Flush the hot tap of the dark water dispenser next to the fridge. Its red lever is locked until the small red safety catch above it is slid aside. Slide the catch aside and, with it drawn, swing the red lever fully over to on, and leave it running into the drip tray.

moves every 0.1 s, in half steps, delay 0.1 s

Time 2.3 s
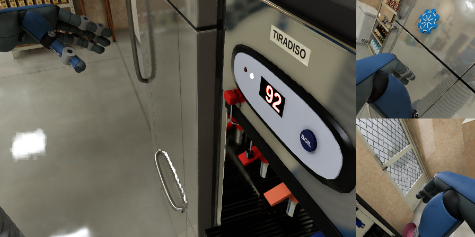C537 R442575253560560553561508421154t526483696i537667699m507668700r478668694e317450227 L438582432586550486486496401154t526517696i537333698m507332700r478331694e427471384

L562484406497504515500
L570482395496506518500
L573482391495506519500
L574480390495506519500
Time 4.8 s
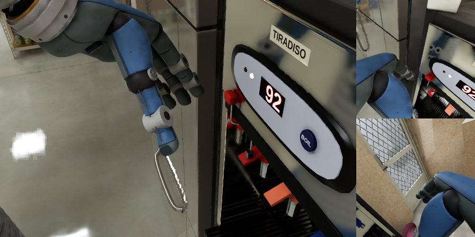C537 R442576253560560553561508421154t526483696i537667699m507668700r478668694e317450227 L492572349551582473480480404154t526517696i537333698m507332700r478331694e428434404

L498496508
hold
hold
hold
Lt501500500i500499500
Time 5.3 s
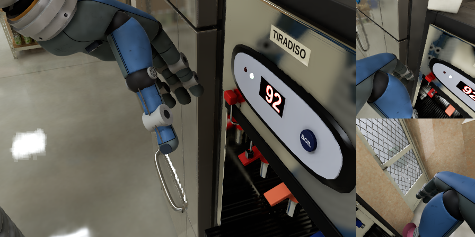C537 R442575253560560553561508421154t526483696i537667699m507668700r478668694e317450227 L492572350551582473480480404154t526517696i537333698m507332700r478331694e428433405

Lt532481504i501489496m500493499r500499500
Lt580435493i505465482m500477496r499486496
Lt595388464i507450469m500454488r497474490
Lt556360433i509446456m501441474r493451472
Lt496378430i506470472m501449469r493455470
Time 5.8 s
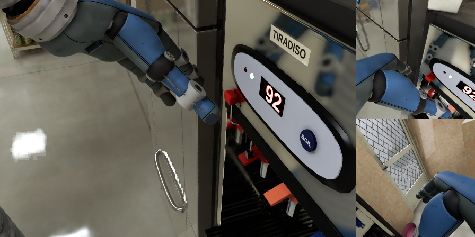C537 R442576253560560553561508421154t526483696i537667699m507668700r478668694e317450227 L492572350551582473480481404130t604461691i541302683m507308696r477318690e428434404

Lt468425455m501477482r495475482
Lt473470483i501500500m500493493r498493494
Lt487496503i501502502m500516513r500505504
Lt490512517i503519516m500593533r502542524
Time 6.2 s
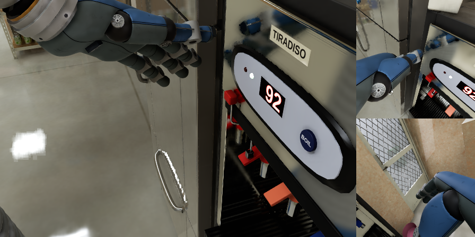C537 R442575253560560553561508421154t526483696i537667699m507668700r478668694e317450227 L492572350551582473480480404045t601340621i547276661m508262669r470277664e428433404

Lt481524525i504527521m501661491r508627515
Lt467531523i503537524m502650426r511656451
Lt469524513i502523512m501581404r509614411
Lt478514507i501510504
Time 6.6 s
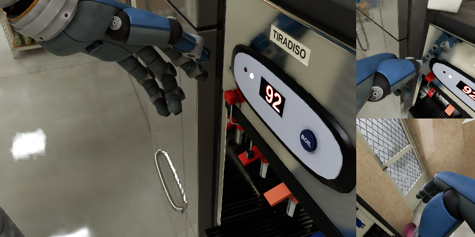C537 R442576253560560553561508421154t526483696i537667699m507668700r478668694e317450227 L492572350551582472480480404000t578361646i550310688m509419666r478401679e428433405

Lt492505502i500503500
Lt497503500i500498498m500499495r500499490
L504500503t499502500r500498493
L519504501t499502499i501495497
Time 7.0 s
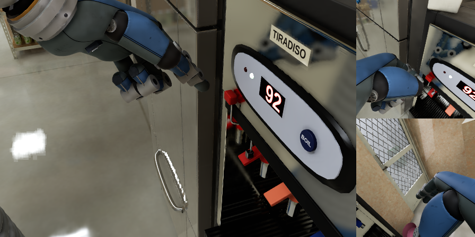C537 R442576253560560553561508421154t526483696i537667699m507668700r478668694e317450227 L492572350551582473480480404000t557374652i549329697m509436605r482442600e428433405

L536510499i501495497
L543510495i501495497
L538508490i501495497
L526502481500500500500
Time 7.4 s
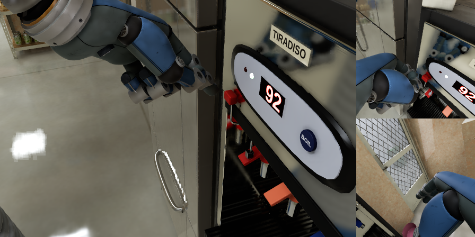C537 R442576253560560553561508421154t526483696i537667699m507668700r478668694e317450227 L497574349551582473480481404000t556376652i549331698m509435604r482440595e429437404

L517498472
L510496465i501494497
L511496457i502495496
L513496454i503496496
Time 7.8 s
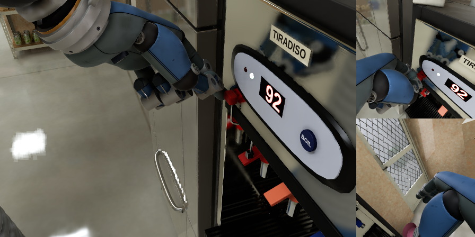C537 R442575253560560553561508421154t526483696i537667699m507668700r478668694e317450227 L501574346550583475482481403000t556376651i548327696m509435604r482440595e430440402

R501498502 L511496457i503499497
L510494472i504501498
Li504507500
L502492495i504511502
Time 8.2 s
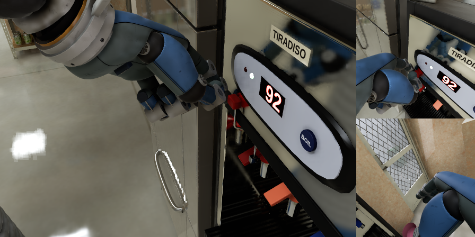C537 R442576253560560553561509421154t526483696i537667699m507668700r478668694e317450227 L502575339550583475483481403000t556376651i548315689m509435604r482440595e429445398

Li504515504
Li504513505
Li503512505
Li503511505
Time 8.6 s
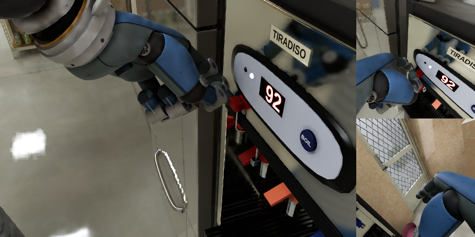C537 R442575253560560553561508421154t526483696i537667699m507668700r478668694e317450227 L503575338550582474483480404000t556376651i550319688m509435604r482440595e429444398

Li503511505
Li502511505
Li502511505
L502494492i503508503
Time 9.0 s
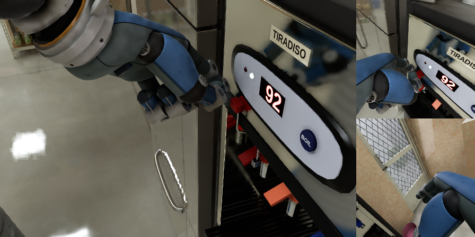C537 R442576253560560553561508421154t526483696i537667699m507668700r478668694e317450227 L503575338551582474483480403000t556376651i551322691m509435604r482440595e429444398

L505496484i502511504
Li502511504
Li502512505
hold
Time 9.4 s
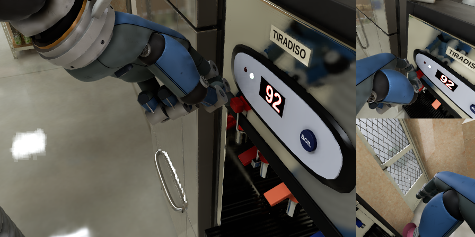C537 R442575253560560553561508421154t526483696i537667699m507668700r478668694e317450227 L503575338551582475484481403000t556376651i551320691m509435604r482440595e429446397

Li502514506
Li502516506
L500498496496508497500i502518507
L482506505492510493500i502519507
L461518517485510485500i501519506
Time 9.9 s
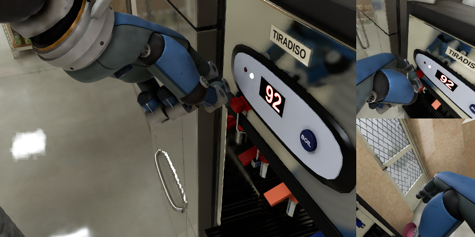C537 R442575253560560553561508421154t526483696i537667699m507668700r478668694e317450227 L503575338551582476484481403000t556376651i551319691m509435604r482440595e429446396

L446544525477512479500
L438570528469512473500i498516505
L445588533467510470500i499501500
R498494505 L455598530466506468500i499489497
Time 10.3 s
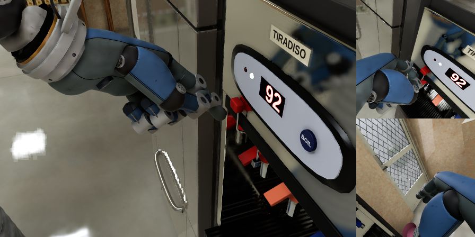C537 R442576252560560553561509421154t526483696i537667699m507668700r478668694e317450227 L497580340559572465477473406000t556376651i552338697m509435604r482440595e427442396

R500494509 L471604525466504468500i499487496
L490608519467504470500i499490497
L516608512467504470500
R498496501 L538602502468504472500
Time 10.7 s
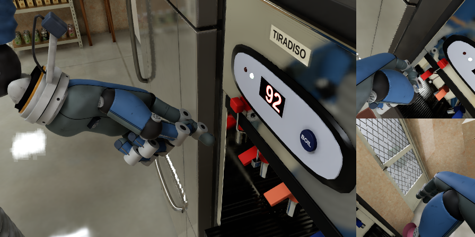C537 R442575253560560553561508421154t526483696i537667699m507668700r478668694e317450227 L492597343570551450467460414000t556376651i551326694m509435604r482440595e428457390

L555572497477504479500
R498496501 L562538496486502487500
R497496504 L557504500
L544486505498500501500
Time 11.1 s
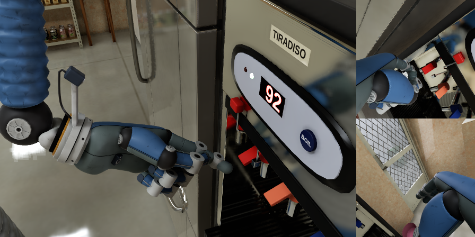C537 R442576253560560553561508421154t526483696i537667699m507668700r478668694e317449227 L501610341575531442459453422000t556376651i550325694m509435604r482440595e430479389

L527470508
L512458505
L501450502
L496442502
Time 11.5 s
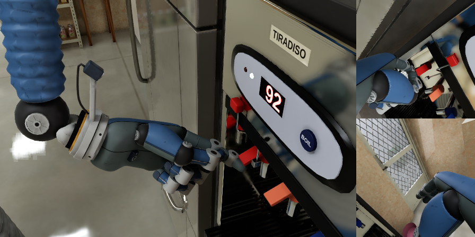C537 R442575253560560553561508421154t526483696i537667699m507668700r478668694e317450227 L507607341575531441459452423000t556376651i548324693m509435604r482440595e432476392

L499438503
L502442504i505501500e492466493
L505462504i506500499
hold
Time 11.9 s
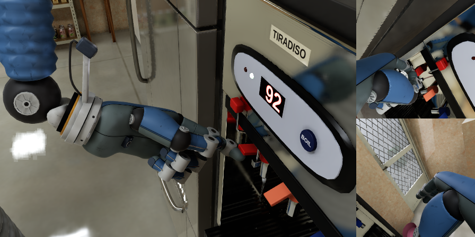C537 R442575253560560553561508421154t526483696i537667699m507668700r478668694e317450227 L506598341575531442460451422000t556376651i549325694m509435604r482440595e432467393

Li505501500
hold
hold
Li506501500
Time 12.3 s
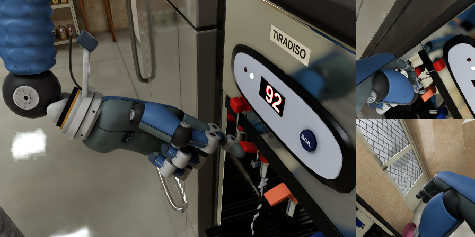C537 R442576253560560553561508421154t526483696i537667699m507668700r478668694e317450227 L506597341575531441460450423000t556376651i548324693m509435604r482440595e432466393

L500492504
L483498507505502497500i506501501
L461504508506502499500i506501501
L426502511511500503500
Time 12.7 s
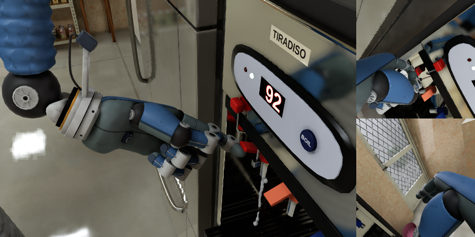C537 R442576253560560553561508421154t526483696i537667699m507668700r478668694e317450227 L505597341575531441460450423000t556376651i550324693m509435604r482440595e432466393

L398494513515500510500i503502500
L381480516519500517500i498500500
L380468518519500522500i496499500
L393464518519500522500
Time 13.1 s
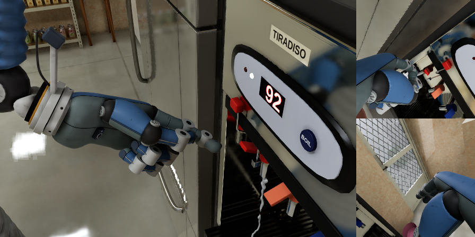C537 R442575253560560553561509421154t526483696i537667699m507668700r478668694e317450227 L490597343572539443462454420000t556376651i554326694m509435604r482440595e429461390

L411466517516500521500
L442476511510500515500i499500500
Le491482496
L490498503502500504500
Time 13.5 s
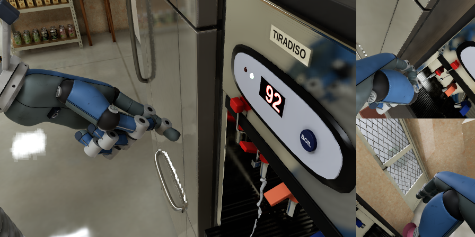C537 R442575253560560553561509421154t526483696i537667699m507668700r478668694e317450227 L474592346567553448468458415000t556376651i551324694m509435604r482440595e425449390

hold
hold
hold
hold
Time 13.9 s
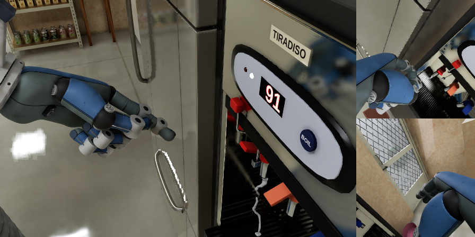C537 R442576253560560553561509421154t526483696i537667699m507668700r478668694e317450227 L473592346566555448468458415000t556376651i550324694m509435604r482440595e425448389

hold
hold
hold
hold
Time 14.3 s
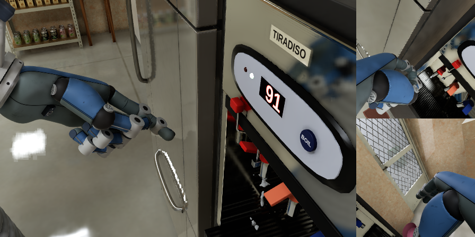C537 R442575253560560553561508421154t526483696i537667699m507668700r478668694e317450227 L473592346566554448468458415000t556376651i550324694m509435604r482440595e424448389

hold
hold
hold
hold
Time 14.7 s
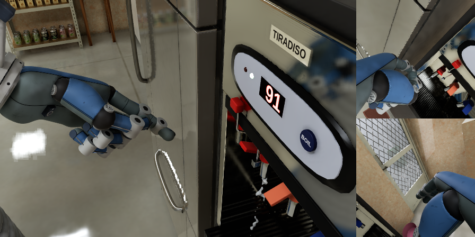C537 R442576253560560553561508421154t526483696i537667699m507668700r478668694e317450227 L473592346566555448468458415000t556376651i550324694m509435604r482440595e425448389

hold
hold
hold
hold
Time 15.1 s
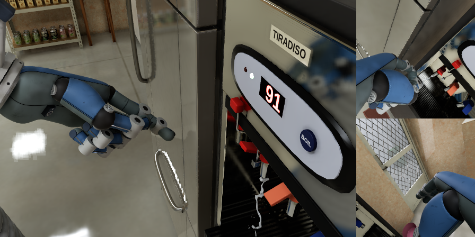C537 R442576253560560553561508421154t526483696i537667699m507668700r478668694e317450227 L473592346566554448468458415000t556376651i550324694m509435604r482440595e425448389

hold
hold
hold
hold
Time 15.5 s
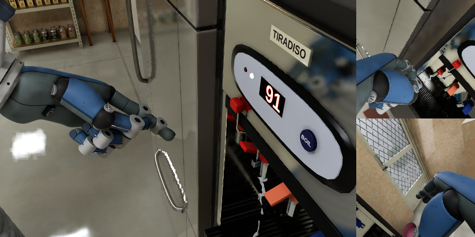C537 R442576253560560553561508421154t526483696i537667699m507668700r478668694e317450227 L473592346566554448468458415000t556376651i550324694m509435604r482440595e425448389

hold
hold
hold
hold
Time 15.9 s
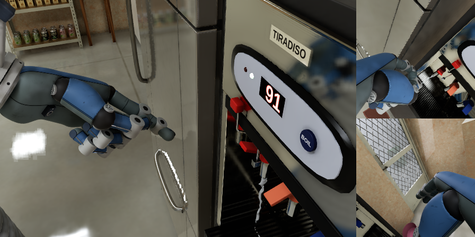C537 R442576253560560553561508421154t526483696i537667699m507668700r478668694e317450227 L473592346566554448468458415000t556376651i550324694m509435604r482440595e424448389

hold
hold
hold
hold
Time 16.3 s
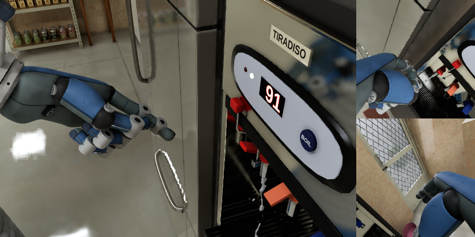C537 R442576253560560553561508421154t526483696i537667699m507668700r478668694e317450227 L473592346566554448468458415000t556376651i550324694m509435604r482440595e424448389

hold
hold
hold
hold
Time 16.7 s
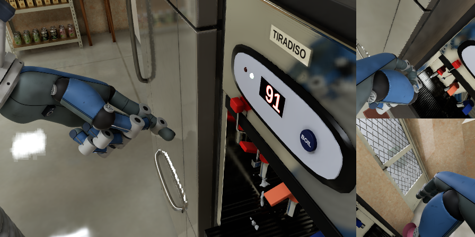C537 R442576253560560553561508421154t526483696i537667699m507668700r478668694e317450227 L473592346566554448468458415000t556376651i550324694m509435604r482440595e424448389

hold
hold
hold
hold
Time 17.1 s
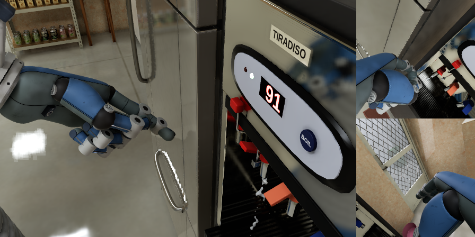C537 R442576253560560553561508421154t526483696i537667699m507668700r478668694e317450227 L473592346566554448468458415000t556376651i550324694m509435604r482440595e424448389

hold
hold
hold
hold
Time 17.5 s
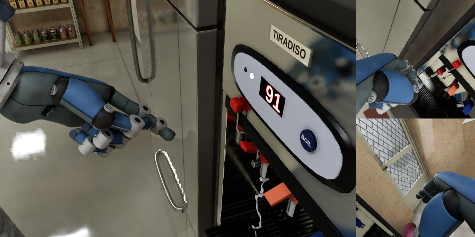C537 R442576253560560553561508421154t526483696i537667699m507668700r478668694e317450227 L473592346566554448468458415000t556376651i550324694m509435604r482440595e425448389

hold
hold
hold
hold
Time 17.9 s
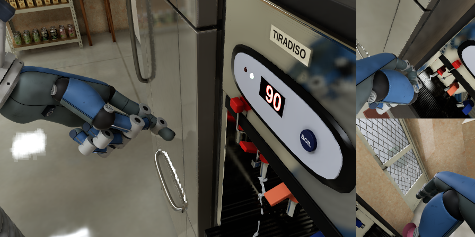C537 R442576253560560553561508421154t526483696i537667699m507668700r478668694e317450227 L473592346566554448468458415000t556376651i550324694m509435604r482440595e425448389

hold
hold
hold
hold
